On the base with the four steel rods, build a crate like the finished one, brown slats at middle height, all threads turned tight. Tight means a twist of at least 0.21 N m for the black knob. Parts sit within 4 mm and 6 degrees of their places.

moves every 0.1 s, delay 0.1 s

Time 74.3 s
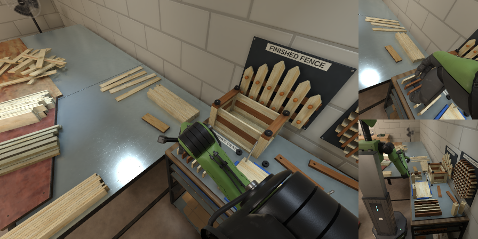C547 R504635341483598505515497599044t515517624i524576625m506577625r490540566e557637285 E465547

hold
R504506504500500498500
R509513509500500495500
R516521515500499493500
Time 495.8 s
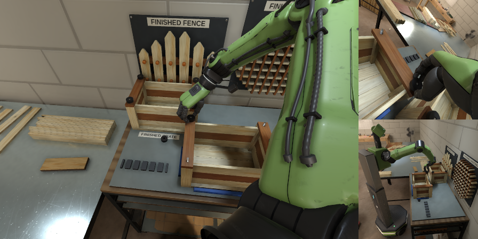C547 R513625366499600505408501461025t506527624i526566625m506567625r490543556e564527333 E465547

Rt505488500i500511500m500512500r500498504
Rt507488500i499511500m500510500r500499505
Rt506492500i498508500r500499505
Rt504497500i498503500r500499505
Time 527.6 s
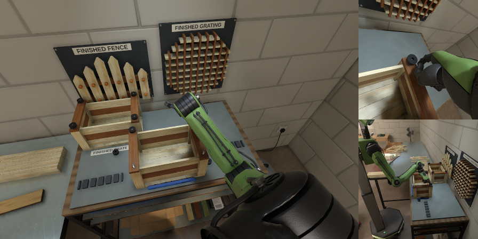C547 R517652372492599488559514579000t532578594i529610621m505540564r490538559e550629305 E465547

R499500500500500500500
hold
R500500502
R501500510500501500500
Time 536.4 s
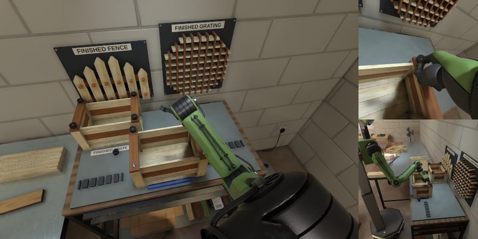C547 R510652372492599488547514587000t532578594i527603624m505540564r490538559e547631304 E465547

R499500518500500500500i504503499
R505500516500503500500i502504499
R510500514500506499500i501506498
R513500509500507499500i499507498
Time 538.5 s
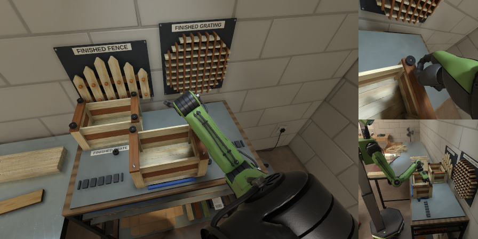C547 R517647371493599490559512580000t532578594i529610621m505540564r490538559e551628306 E465547

R502491498503496499500
hold
R500500500500500500500
hold
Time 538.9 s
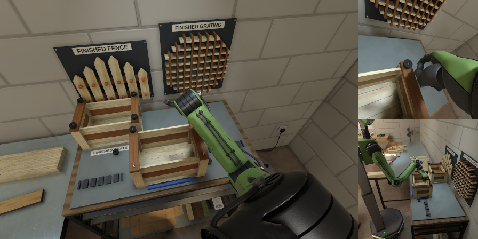C547 R517644371494600493555509583000t532578594i529610621m505540564r490538559e552628306 E465547

hold
hold
Rt500498503
Rt499485516i499499501m500498512
Rt495458529i497498502m500509538r500500502
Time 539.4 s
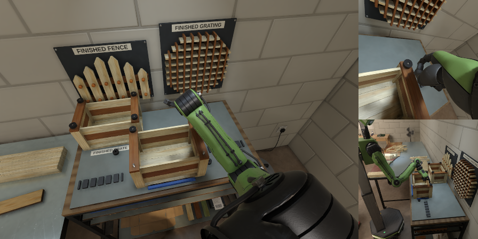C547 R517644371494600493555509583000t532577596i529610621m505540565r490538559e552628306 E465547

Rt489432528i496496503m500541556r500501505
Rt486430514i496497502m502564546r500502506
Rt487448500m501556521r500502505
Rm500529503
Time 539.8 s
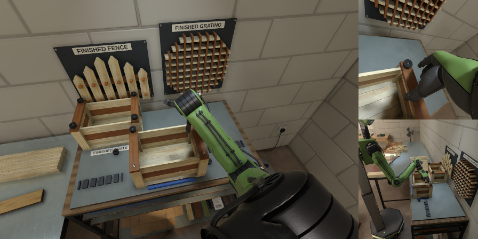C547 R517644371494600493555509583088t518499626i524607624m506596626r490540565e552628306 E465547

Rm500511499
hold
Rt500499500
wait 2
R499500503500497499500t500511501i500490501m500494500
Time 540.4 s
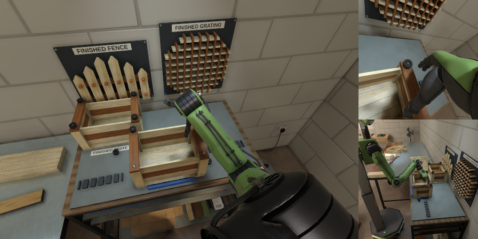C547 R517644371494600493555509583096t515488623i524606624m506606625r490540566e552628306 E465547

R499501507500493498500t500517501i500484501m500487500
R499502510500491497500t500515501i500486501m500487500
R499503511500489496500t500513500i500488500m500488500
R498503513501487495500t500513500i500487500m500488500
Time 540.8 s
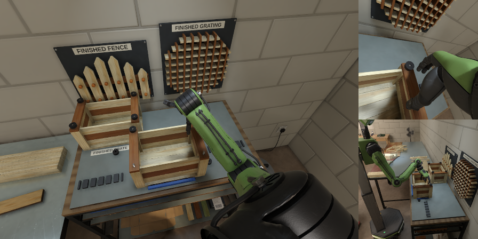C547 R517644374498600493547507588073t515504624i523591625m506594625r490540566e552628307 E465547

R498503515501485495500t500505500i500489500m500488500
R499503516501484494500t500504500i500495500m500490500
R499503516501484493500t500503500i500498500m500495500
R499502516501485493500m500497500
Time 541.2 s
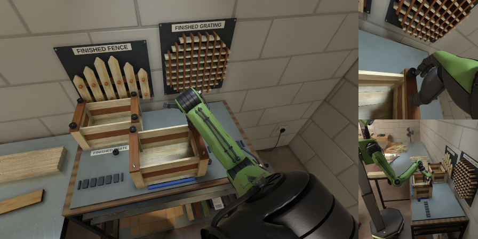C547 R517646380509599494527503596052t515513624i523579625m506580625r490540566e551627308 E465547

R499502515502485494500i500497500
R500503513502487494500i500499500
R500502511501489495500t500504500i500498500m500498500
R500501509501492496500t500501500i500501500m500500501
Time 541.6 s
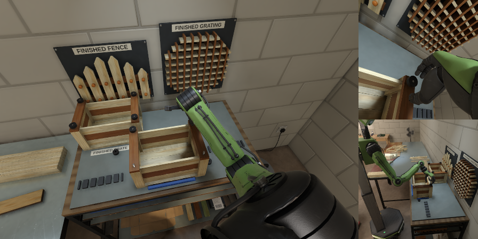C547 R517647387519598499506500600047t515515624i523577625m506578625r490540566e550626309 E465547

R500501507501493497500m500501500
R500500504501496498500m500501500
Rt500499500
hold
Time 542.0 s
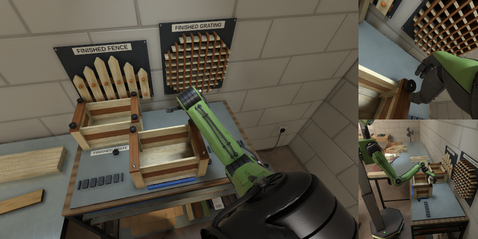C547 R518647389523597502498499600047t515516624i523578625m506578625r490540566e550626310 E465547

R500500500
R500501500
R500506500
R500511500500500501500
R500514499
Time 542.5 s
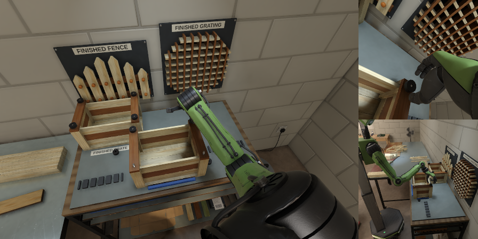C547 R518649390522597502498499600047t515516624i523578625m506578625r490540566e551626309 E465547

R500513499500500501500
R500509500
R500503500
hold
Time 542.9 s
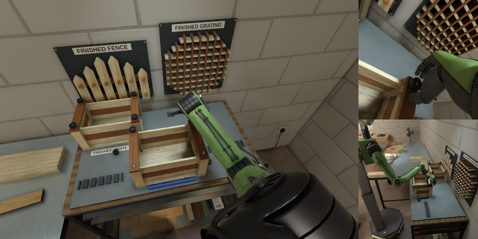C547 R518653389521598502498499600047t515516624i523578625m506578625r490540566e551627308 E465547

Rt500504500i500496500m500496500
Rt500505500i500495500m500495500
Ri500495500m500495500
Rt500504500i500495500m500495500
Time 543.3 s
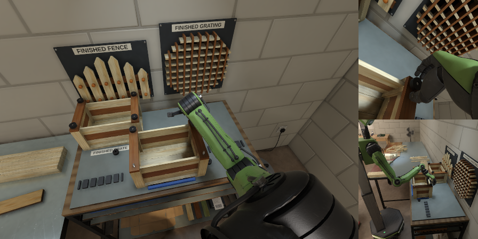C547 R518653389521598502498499600038t515520624i523573625m506574625r490540566e551627307 E465547

Rt500504500i500495500m500495500
Rt500504500i500495500m500495500
Rt500504500i500495500m500495500
Rt500504500i500495500m500495500
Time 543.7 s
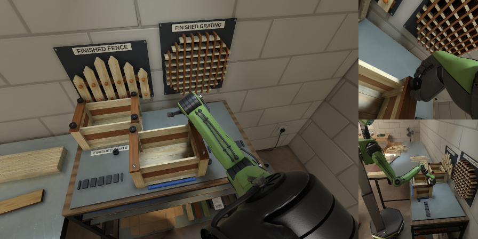C547 R518653389521598502498499600029t515524624i523568626m506568625r490540566e551627307 E465547

Rt500504500i501500500m500495500
Rt500507499i500496499m500497499
Rt502523493i498488496m500490495r500500498
Rt503530489i498484495m499486493r500500497
Rt502528489
R500499500500503502500t502529489i498484495m499485494r500500497
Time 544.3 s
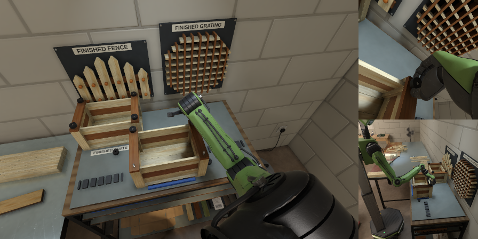C547 R518653389521598502498499600023t516528624i524565625m505565625r490540563e551627307 E465547

R500499501500506504500r500500497
R501499501500510506500
R502499500501514508500t504529489r500501497
R502499500501515508500
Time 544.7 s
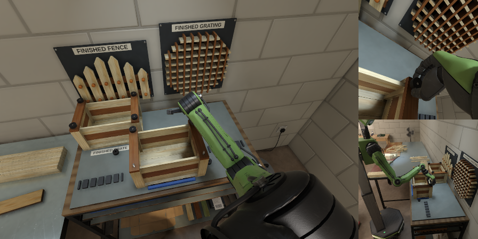C547 R518653389513599500513499599022t514528624i525564625m505565625r490540560e551627308 E465547

R502499500501515508500
R502499501501516509500r500501498
R502499500502516509500
R502499500502516509500t505531488i496484495r500501498
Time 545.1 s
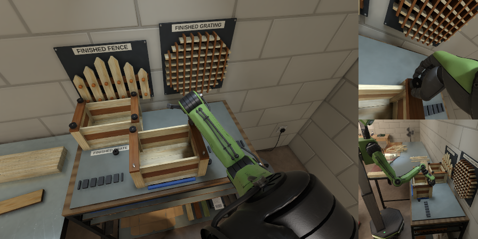C547 R518653389500600500535500594022t514528624i525565625m505564625r490542557e552627308 E465547

R502499500502515509500t505530489r500501499
R502499500503515509500t505531487r500501499
R502500500502515508500t506535485i497481493m501485494
R501500499502515508500t506539482i496480492m501484493
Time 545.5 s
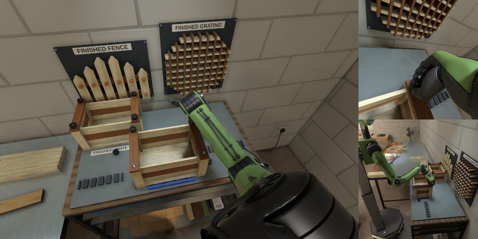C547 R518653389488599505555503583022t515527624i525564626m505563624r490543556e553627308 E465547

R501500500502515508500t506541480i496479491m500483493
R500499500501511506500
R500499500501507503500m500484494
R500499500501503502500
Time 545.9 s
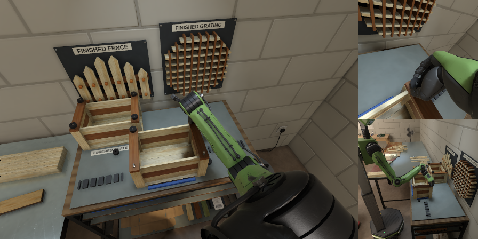C547 R519653389481598509568506573021t515527625i524564625m505562624r490543556e553627308 E465547

hold
hold
R498499501500499500500t504532488i497484494m499489496
R498499501499498499500t501512497i499495498m500496499
R498499501499496498500t500499500i500501500m500501500
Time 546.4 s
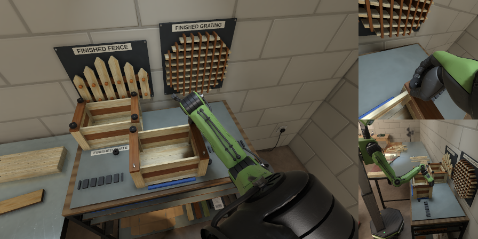C547 R519653389481598510568506573022t516526625i525564625m506562624r490543556e553627308 E465547

R498499501500494497500t500498500i500502500m501502500
R497500501499490496500t500498499i500503500m500503500
R497500500498486493500t500498499i500504500m500504500
R497500500498485492500t500492499i499509500m500512501r500498504
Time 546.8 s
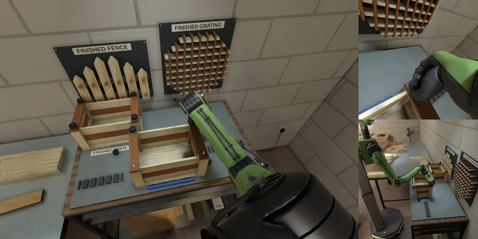C547 R518653390485599506560504580028t516523625i525567625m506565624r490543556e552627308 E465547

R498500500498485492500t499494500r500499505
R498500500498485492500t499497500m500506501r500499505
R498500500498484491500t499501500r500499506
R498500501498484491500t500502500
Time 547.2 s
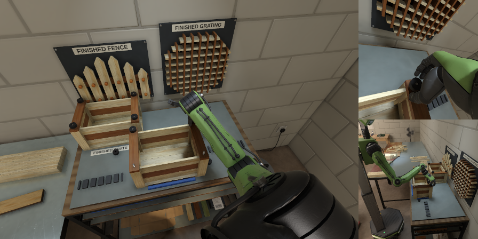C547 R518653389495600502543501590043t515517624i524575625m507576625r490542560e552627308 E465547

R497500501498485491500t500506500i499495500m500496500r500499504
R498500500498485492500m500495500
R498500499499485492500i500495500m500495500
R498500499499485492500t500503500i500495500m500495500
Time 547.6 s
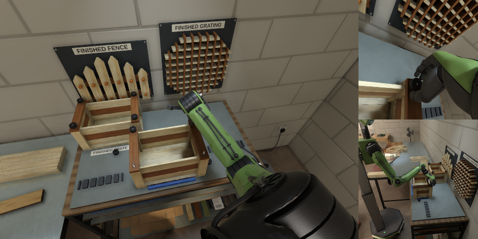C547 R518653390510599499518499598034t515522624i523571625m506571625r490540566e551627308 E465547

R498500499500486492500t500503500i500495500m500495500
R499500500500490494500t500503500i500495500m500495500
R499501500500494497500t500504500i500499500m500495500
R499500499500497498500t500501500i500498500m500499500
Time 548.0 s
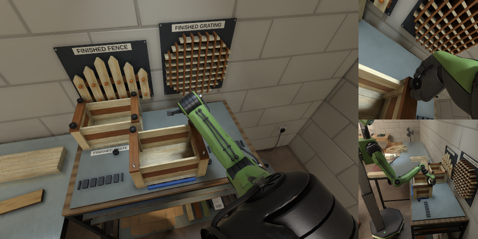C547 R518653390520598501500498600027t515525624i524567626m506566625r490540566e551627308 E465547

Rt501516496i499491497m500494497r500500499
Rt503529490i498484495m499487494r500500497
hold
R500500500500503502500t502529489i497483494m499486494r500500497
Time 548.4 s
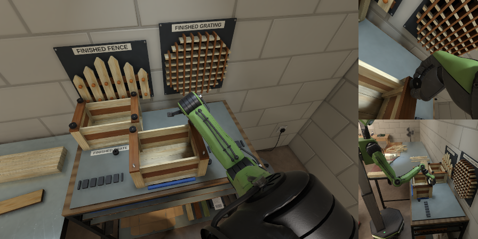C547 R518653389521598502498499600023t516527624i524566625m506565625r490540564e551627307 E465547

R500500500500506504500m500486494r500500497
R501499500500510506500t503530489i497482494
R502499501500514507500t504530488m500485494r500500497
R502499500501515508500t505531488r500501497
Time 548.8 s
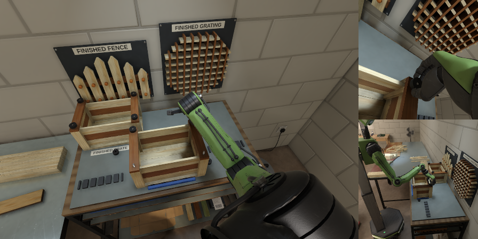C547 R518653389515599500510499600022t513528624i524565625m506565625r490540561e551627308 E465547

R502499500502515509500t506528490i498484495m499487495
R502499500502516509500r500501498
R502499500501516509500
R502500500502516509500m500488495r500501498
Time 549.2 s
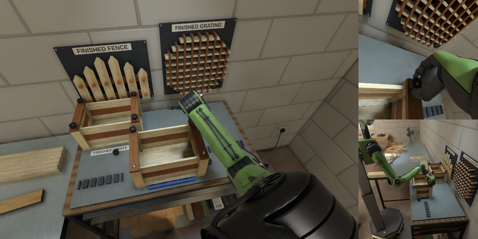C547 R518653389502600500532500595022t514527624i525565626m506563624r490541558e551627308 E465547

R501500500502515509500
R501500499502515508500t506531488i497483494r500501499
R501500499502515508500t506529489i497484494
R501500499503515508500m500489496
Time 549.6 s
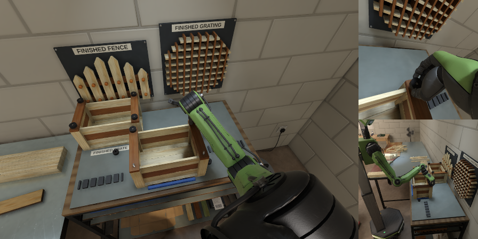C547 R518653389489599504553502585021t514527624i525565626m506563624r490543556e552627308 E465547

R501500500502515508500t507529489r500501500
R500500500501511506500m499490496
R500500500501507504500t507531488i496483494m499489496
Rt507535485i496481493m499488495
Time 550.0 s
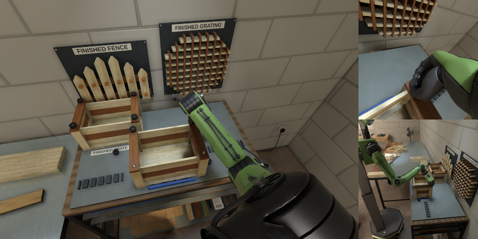C547 R518653389481598509567506574021t514527624i525564625m506562624r490543556e552627308 E465547

Rt508539482i496479492m500486494
Rt508540480
Rt508540481
Rt505531487i498483494m499489496
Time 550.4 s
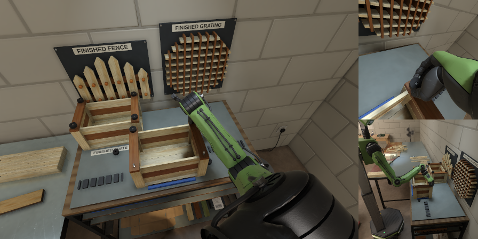C547 R519653389480598510569506573021t515527624i523565625m506562623r490544556e553627308 E465547

R499499501500499500500t501511497i500494498m500496499
R498499501499498499500t499499500i500501500m500501500
R498499501499496498500t500498500i500502500m500502500
R498500501499494497500t500498500i499503500m500504500
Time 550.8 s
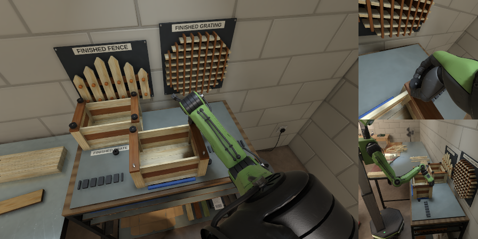C547 R519653389481598509567506574025t515524624i523566625m506563624r490544556e552627308 E465547

R498500501499490495500t500497500i500504500m500504500
R497500500499487493500t500493500i500508500m500511501r500498504
R498500500498485492500t500495500r500497506
R498500500498485492500m500506501r500497507
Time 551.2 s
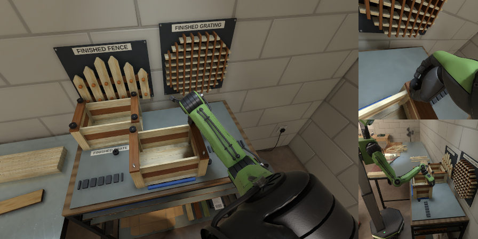C547 R518653389488599505555503583037t514519624i523572625m506571624r490542558e552627308 E465547

R498500501498485492500t501500500r500499505
R498500500498484491500r500500504
R498500500498484491500
R498500500498485491500t500505500i501496500m500497500r500500502
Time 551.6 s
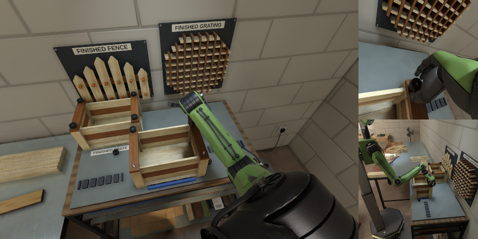C547 R518653389501600500534499594041t515518624i523575625m506575625r490540565e552627308 E465547

R498500500498485492500i501495500m500496500
R498500500499485492500t500505500i500495500m500496500
R498500500499485492500t500504500i500495500m500496500
R498500499499486492500t500504500i500495500m500496500
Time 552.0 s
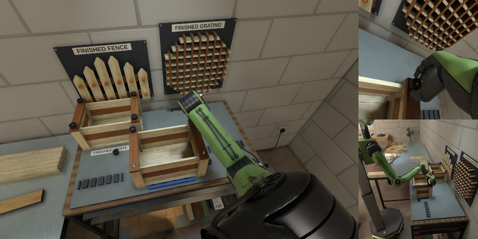C547 R518653390512599500515499599033t515523624i524570625m506571625r490540566e551627308 E465547

R498500499500490494500t500504500i500495500m500496500
R499500500500494497500t499500500i500494500m500496500
R500500500500497498500i500499500m500496501
Rm500496500
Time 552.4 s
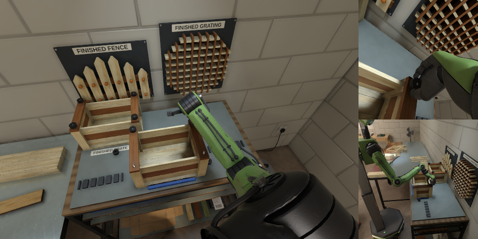C547 R518653390521598502499499600026t515524625i524566626m506566625r490540566e551627308 E465547

Rm500495500
Rt501516496i498489497m500494497r500500499
R500500499500503502500t503528491i498483495m500488494r500500497
R500500499500506504500t504534487i497480493m500485492
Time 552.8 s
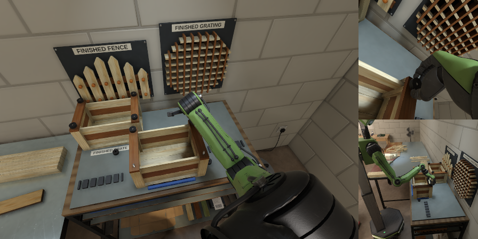C547 R518653389520598501500499600023t514526624i524565626m506563625r490540565e551627308 E465547

R500500500500510506500t504531489i497482494m500486494r500500497
R501499500501513508500t505534486i496480493m499485493r500500497
R501499500501515508500t507538483i497479492m498483492
R502499499501516509500t507537484i497480492r500500497
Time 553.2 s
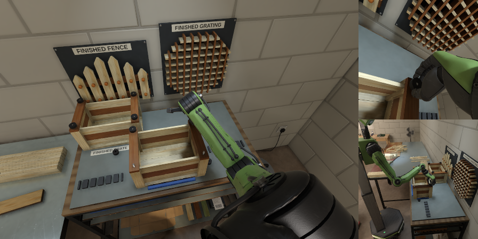C547 R518653390510599500518499598021t513527624i524564626m506563625r490540561e551627308 E465547

R502499500501516509500t507534486i497481493m500485493r500501497
R501499500502515509500t508535485i495480492m501485493
R501499500502515509500r500501497
R501499500502516509500t508539482i496477491m500483492
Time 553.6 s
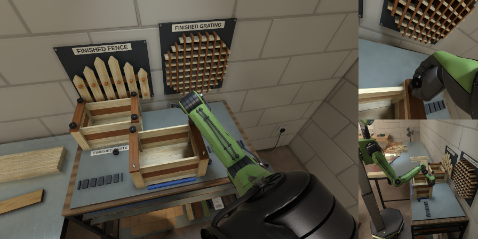C547 R518653389497600501540500592021t514527624i523564626m505562624r490541558e552627308 E465547

R501500500502516509500r500501498
R501500499503515508500m500484493
R500500499503515508500i496478491r500501499
R500500500502515508500t508537484i496479492m499486494
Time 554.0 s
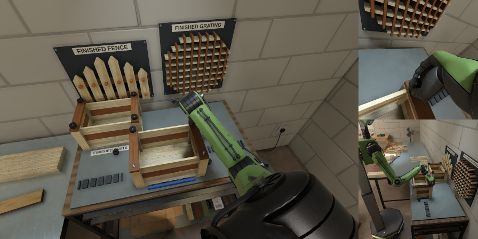C547 R518653389485599507560504580020t513527624i524564626m507562624r490542556e553627308 E465547

R499500500501511506500t508538483
R499500500501506503500t508540481i497478491m498485494
R499500501500503502500
Rm499486494
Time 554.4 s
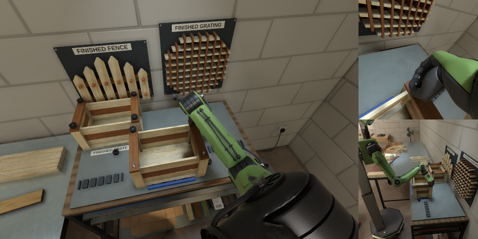C547 R519653389481598510568506573020t514527624i525563626m506561623r490543555e553627308 E465547

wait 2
R498499501500499500500t504522493i497489496m500493497
R498499501500497499500t500501500i499500500m499500500
R498499501500496498500t500499500i500501500m500501500
R498500501500494497500t500498500i501503500m500503500
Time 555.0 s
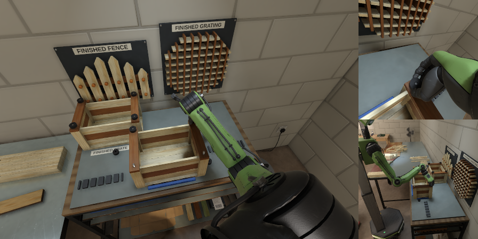C547 R519653389482598509567506574023t513525625i524564626m505562623r490543555e552627308 E465547

R497500501499490495500t500498499i501504499m500504500
R497500500498487493500t501494500i500508500m500509501r500499503
R497500500498485492500t502493500i499509500m501511501r500498506
R498500500498485492500t502496500i499506500m501508501r500497506
